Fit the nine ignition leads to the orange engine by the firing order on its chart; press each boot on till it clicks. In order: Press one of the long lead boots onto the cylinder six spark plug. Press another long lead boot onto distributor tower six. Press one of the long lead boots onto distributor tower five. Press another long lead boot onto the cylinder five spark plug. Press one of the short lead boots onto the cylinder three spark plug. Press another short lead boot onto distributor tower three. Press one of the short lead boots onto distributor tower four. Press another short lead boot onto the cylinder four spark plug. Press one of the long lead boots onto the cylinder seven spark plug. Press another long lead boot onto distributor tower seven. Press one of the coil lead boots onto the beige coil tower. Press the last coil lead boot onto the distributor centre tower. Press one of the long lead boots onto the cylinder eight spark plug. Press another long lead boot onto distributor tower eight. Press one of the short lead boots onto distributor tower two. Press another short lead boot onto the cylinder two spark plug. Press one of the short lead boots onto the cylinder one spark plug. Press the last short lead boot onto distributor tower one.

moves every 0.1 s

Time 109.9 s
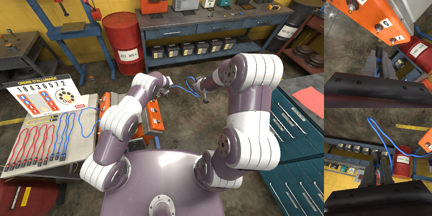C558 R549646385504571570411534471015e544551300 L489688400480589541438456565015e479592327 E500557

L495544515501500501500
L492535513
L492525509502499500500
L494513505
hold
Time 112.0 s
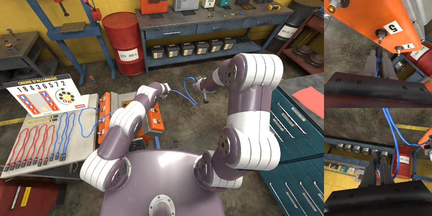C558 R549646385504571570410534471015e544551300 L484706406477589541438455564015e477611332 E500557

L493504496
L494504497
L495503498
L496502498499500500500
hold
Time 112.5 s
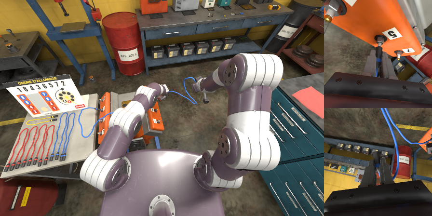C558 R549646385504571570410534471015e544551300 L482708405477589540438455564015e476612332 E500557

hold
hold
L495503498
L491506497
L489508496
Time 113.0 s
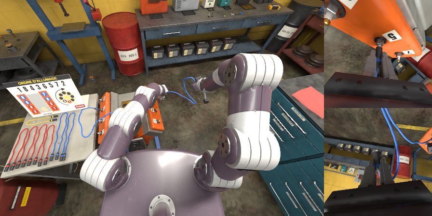C558 R549646385504571570410534471015e543551301 L481710405478589540438456565015e475613333 E500557

L489508496
L490508496
hold
L497501498499499501500
L500498499
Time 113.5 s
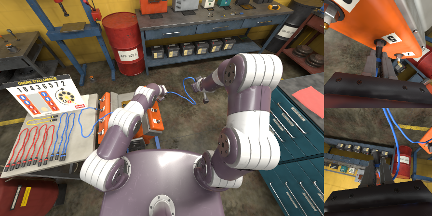C558 R549646385504571570410534471015e543551301 L480710405477589540438455564015e474613333 E500557

L500497499
hold
hold
hold
hold
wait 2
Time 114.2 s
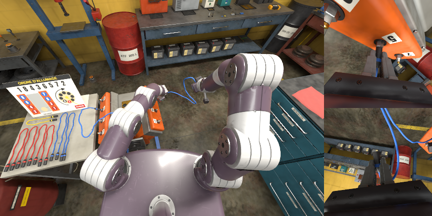C558 R549646385504571570410534471015e544551300 L480710404477589539438456564015e475613332 E500557

L500497499501500500517
hold
hold
hold
L499499498
L500494496
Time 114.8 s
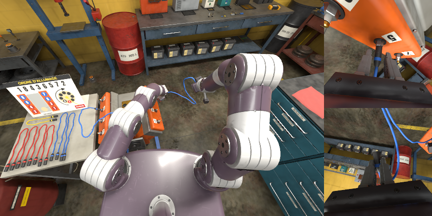C558 R549646385504571570410534471015e544551300 L481710405477589540438455564032e475613332 E500557

L502488494
L504482492
L505479490
L506474489
L507470489
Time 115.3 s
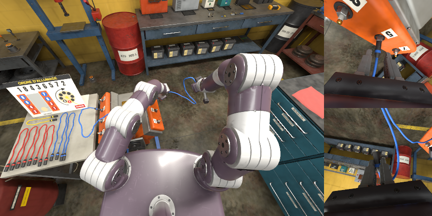C558 R549646385504571570410534471015e544551300 L483701401477589540438455564032e477602330 E500557

L505476492500499499500
Re500501502 L501489495e499496495
Re500500502 Le497508494
L499499499
hold
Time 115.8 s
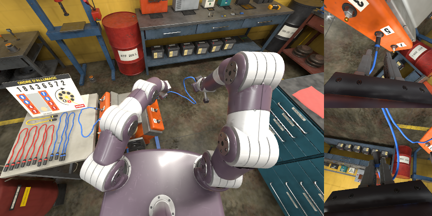C558 R549645385504571570410534471015e544550301 L485694399478589540437455563032e477598327 E500557

L497490497501499498500
L493474494502498495500
L490461493504496492500
L487458493505495490500
L485458493505495489500
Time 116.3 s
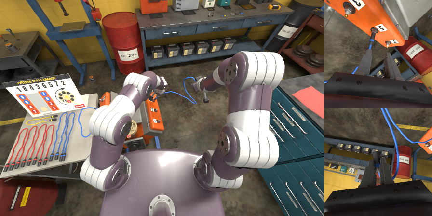C558 R549645385504571570410534471015e544550301 L481681397485588544430459558032e471584322 E500557

L485458493504496489500
L485458493504496489500
L484458494505495489500
L483459494505495490500
L480460493504495490500
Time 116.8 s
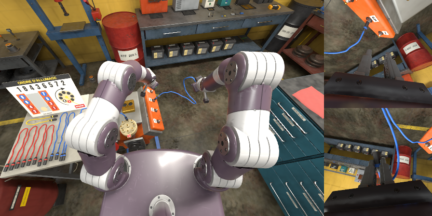C558 R549645385504571570410534471015e544550301 L474659394498585552418469548032e461565312 E500557

R492499495501499501500 L476462493505494490500
R478500489503498503500 L472464493505493491500
R464500482505496504500 L468468493505492492500
R453500476506493505500 L464473493505490493500
R447500474506491507500 L460477494506488495500
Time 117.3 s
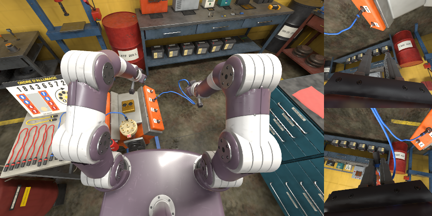C558 R539646380499568573410532469015e539549297 L461643391504581559409478536032e451551303 E500557

R445500473506491508500 L458480494506487496500
R444500473505490509500 L457484493506487496500
R445501473505489509500 L456486492506486497500
R445501473505488509500 L455488491506486497500
R445500472504488509500 L455488489506486498500
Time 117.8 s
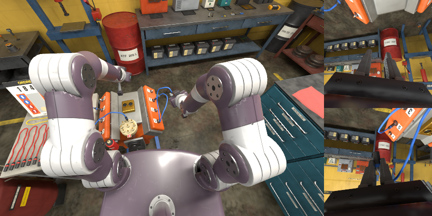C558 R507646365475558578413523455015e531550293 L437634387495573568402484510032e445547295 E500557

R445500471503488510500 L456488486507486498500
R445501471503487511500 L457488483507486498500
R453502475502488509500 L466490485506488497500
R468503483501492507500 L476493489504492498500
R479504488501494505500 L481495491502493501500
